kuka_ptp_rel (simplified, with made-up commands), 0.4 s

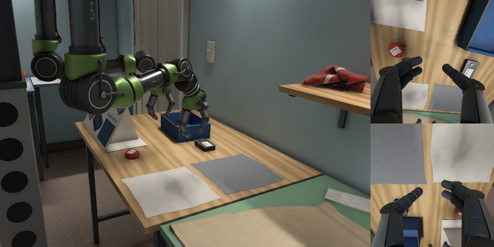R joints -20 -9 108 -15 -61 -157, 453 -110 157, 0 0 -100, -100 0 0, 37, tips 0 -28 145, 12 26 147, -12 26 147. L joints -16 -11 109 -12 -59 -162, 454 133 157, 1 0 -100, 100 -1 1, 40, tips 0 29 146, 12 -28 147, -12 -28 147. Torso joints 782. Base. Camera -142 -975 537, 52 80 -32, 84 -54 3

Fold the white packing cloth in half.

R: PTP_REL {A1 -0.02, A2 0.12, A3 -0.14, A4 -0.02, A5 -0.02, A6 0.02}
R: GRIP(36.9)
L: PTP_REL {A1 0.10, A2 0.09, A3 -0.13, A4 0.10, A5 0.03, A6 -0.11}
L: GRIP(39.9)
SET_base({forward -64.9, left -84.2, turn_left -1.78})
